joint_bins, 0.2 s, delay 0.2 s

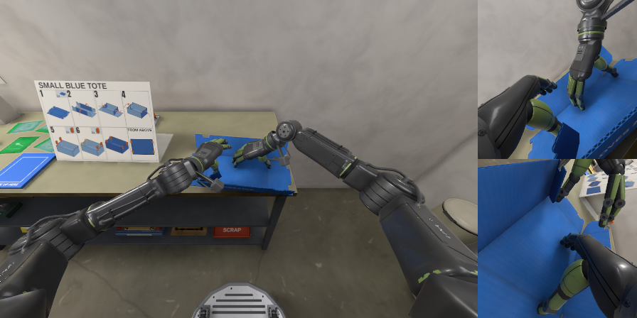R joints 64 26 -66 75 87 -63 -52, 557 -53 9, 16 0 -99, 6 100 1, 96, tips 15 -22 118, 20 115 118, 4 116 119, -12 117 115, -28 114 95. L joints 43 40 -58 119 10 -53 52, 522 61 78, 47 -23 -85, -78 35 -52, 96, tips 15 9 123, 21 -106 124, 4 -106 126, -13 -107 122, -28 -105 102. Torso joints 370. Base. Head 0 46. Camera 100 1 521, 70 0 -72, 0 -100 0

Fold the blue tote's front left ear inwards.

128 128 128 128 128 128 128 255 128 128 128 128 128 128 128 128 128 128 128 128 128 128 128 131 131 127 121 133 136 127 255 128 129 128 128 128 128 128 128 128 128 128 128 128 128 128 128 128 128 128 128 128
